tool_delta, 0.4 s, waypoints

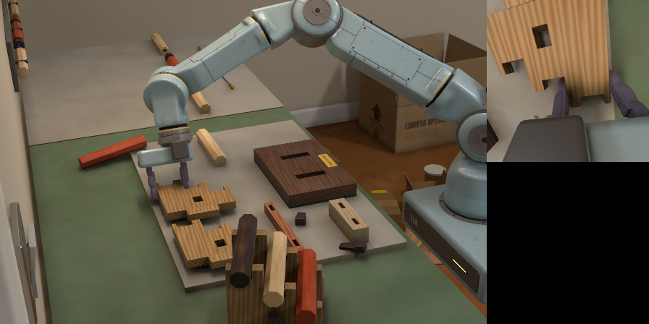R -147 719 1335, 12 90 -41, -96 -1 -29, 51. Camera 751, -2 45 89, 100 4 0

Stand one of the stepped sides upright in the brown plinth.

R508493478500490500491
